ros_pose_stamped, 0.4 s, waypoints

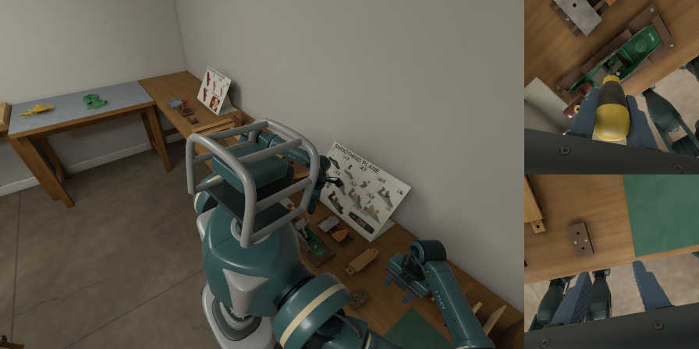R 370 -267 1068, -1 1 -100, 1 -100 -1, 50. L 399 138 1062, -1 1 -100, -78 -63 0, 29. Base. Camera -167 -328 1826, 43 63 -65, 83 -56 0
right_pose: {position: {x: 0.3696, y: -0.2666, z: 1.0681}, orientation: {x: -1.000, y: -0.006, z: 0.003, w: 0.006}}
right_gripper: {position: 0.0498}
left_pose: {position: {x: 0.3986, y: 0.1381, z: 1.0621}, orientation: {x: -0.902, y: 0.433, z: 0.004, w: 0.001}}
left_gripper: {position: 0.0289}
base: {forward: 0.0000, left: 0.0000, turn_left: 0.000}

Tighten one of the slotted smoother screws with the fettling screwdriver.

right_pose: {position: {x: 0.3695, y: -0.2666, z: 1.0681}, orientation: {x: -1.000, y: -0.007, z: 0.003, w: 0.006}}
left_pose: {position: {x: 0.4026, y: 0.1416, z: 1.0620}, orientation: {x: -0.906, y: 0.422, z: 0.004, w: 0.001}}
left_gripper: {position: 0.0013}
base: {forward: -0.0001, left: 0.0000, turn_left: 0.000}
